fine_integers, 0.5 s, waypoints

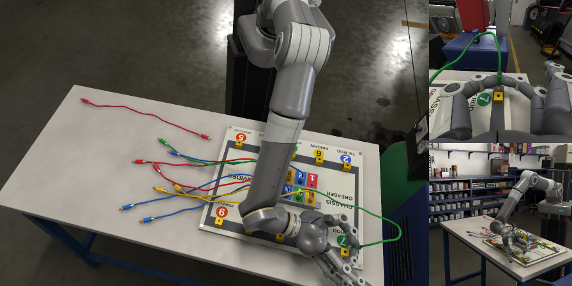R 755 0 80, 44 85 -29, 89 -46 0, 4, tips 0 -17 158, 30 96 176, 0 11 161, -30 96 176. Base. Camera 910 -408 919, -55 12 -83, 22 97 0
75485,21,7980,-18100,-10992,-13409,393,0,-1667,15806,3034,9569,17588,0,1056,16060,-3034,9570,17598,0,0,0

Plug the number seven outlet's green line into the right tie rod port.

75414,-108,7420,-18129,-10979,-13427,0,0,-126,14854,3034,9536,17603,0,-1541,14161,-3034,9585,17598,1,0,-1
